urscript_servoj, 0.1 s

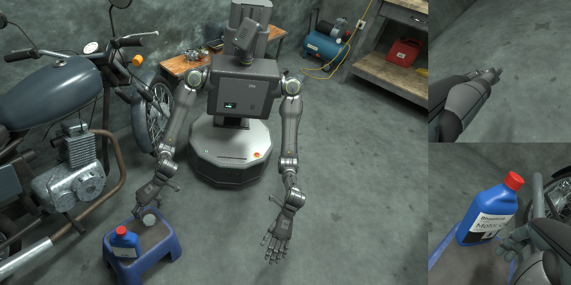R joints 30 20 102 -10 -105 48, 686 -412 353, 5 -1 -100, 65 -76 5, 84, tips 18 5 148, 28 106 150, 8 107 149, -12 48 79, -26 46 71. L joints 35 8 84 21 -86 10, 733 162 284, -15 -23 -96, -98 14 12, 35, tips 66 -124 88, 32 -171 115, 6 -182 122, -21 -172 116, -47 -147 101. Torso joints 193. Camera 1373 -192 1527, -71 4 -70, -3 100 9
servoj([0.5180, 0.3563, 1.7861, -0.1723, -1.8334, 0.8444]) # right
rq_move(67) # right
set_thumb([0.018, 0.005, 0.148]) # right
set_index([0.028, 0.106, 0.150]) # right
set_middle([0.008, 0.107, 0.149]) # right
set_ring([-0.012, 0.048, 0.079]) # right
set_little([-0.026, 0.046, 0.071]) # right
servoj([0.6171, 0.1340, 1.4580, 0.3607, -1.4960, 0.1741]) # left
rq_move(177) # left
set_thumb([0.066, -0.124, 0.088]) # left
set_index([0.032, -0.171, 0.115]) # left
set_middle([0.006, -0.182, 0.122]) # left
set_ring([-0.021, -0.172, 0.116]) # left
set_little([-0.047, -0.147, 0.101]) # left
set_torso([0.193])

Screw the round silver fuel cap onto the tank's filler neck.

servoj([0.4734, 0.3193, 1.7012, -0.2472, -1.8181, 0.9561]) # right
rq_move(68) # right
set_index([0.028, 0.107, 0.150]) # right
set_middle([0.008, 0.106, 0.149]) # right
set_little([-0.025, 0.046, 0.071]) # right
set_index([0.032, -0.170, 0.115]) # left
set_middle([0.005, -0.182, 0.122]) # left
set_little([-0.047, -0.148, 0.101]) # left
